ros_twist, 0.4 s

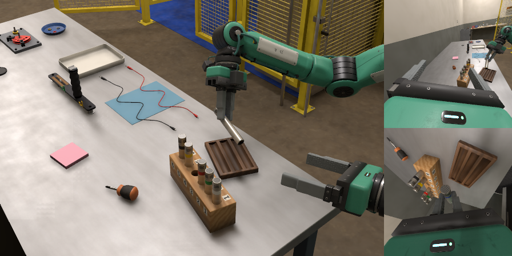R 696 -114 137, -3 65 -76, -62 -61 -50, 19. L 524 269 309, 92 -39 -7, -39 -86 -32, 110. Camera 595 925 874, 14 -79 -60, -99 -16 -2

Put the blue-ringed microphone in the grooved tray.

right_twist: {linear: {x: -0.012, y: -0.032, z: -0.068}, angular: {x: -0.12, y: 0.61, z: -0.30}}
right_gripper: {position: 0.000}
left_twist: {linear: {x: 0.000, y: -0.001, z: 0.001}, angular: {x: 0.00, y: 0.00, z: 0.00}}
left_gripper: {position: 0.110}
